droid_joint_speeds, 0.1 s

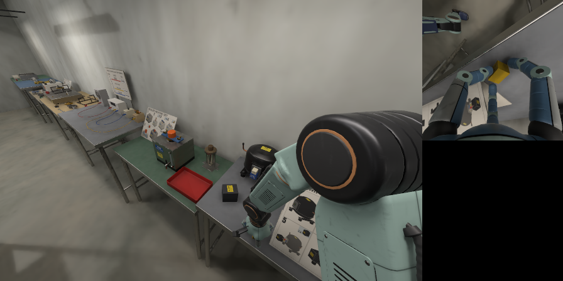R joints -4 20 133 -32 20 51, 338 -20 25, 3 -17 -98, 95 -29 8, 41, tips 0 -8 147, 34 19 147, -34 20 147. Torso joints 278. Base. Camera 61 201 699, 83 -8 -55, -10 -99 0

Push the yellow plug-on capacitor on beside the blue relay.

[0.00, 0.01, 0.01, -0.03, -0.02, 0.03, 0.71, 0.000, 0.000, 0.000, 0.000, 0.000, 0.000, 0.000, 0.000, 0.000, 0.000, 0.000, 0.000, 0.00]
